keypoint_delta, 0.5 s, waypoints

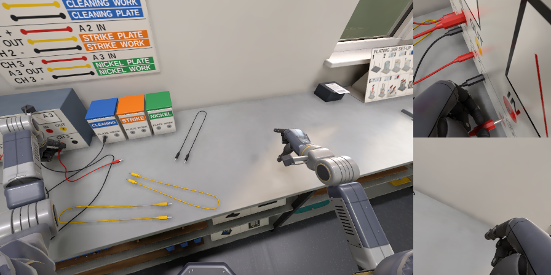R 276 473 422, -15 87 47, 0 -48 88, 72, tips 15 -12 123, 16 105 124, 6 44 74, -10 40 66, -21 39 60. L -623 545 452, 23 85 47, 91 -36 21, 0, tips 18 -35 107, 18 -57 108, 6 -44 66, -10 -42 58, -21 -41 53. Base. Head 0 46. Camera 581, 0 72 70, 100 0 0

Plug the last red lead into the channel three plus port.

R500500500500498504500503497t500500500i500500500m500500501r500500501l500500500 L499498506504499498496502496t501488493i503512493m500499499r500499499l500500499 B500500500 E500500
